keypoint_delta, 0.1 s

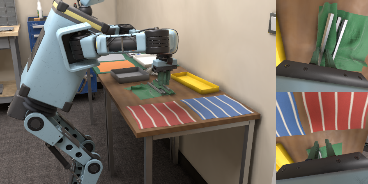R 127 501 1528, -1 100 0, -92 -1 -40, 23. L 130 571 1738, 0 100 -1, -95 0 -32, 19. Base. Camera 1381, 0 34 94, 100 1 0

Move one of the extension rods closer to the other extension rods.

L501487499495499499504499503 B500500500
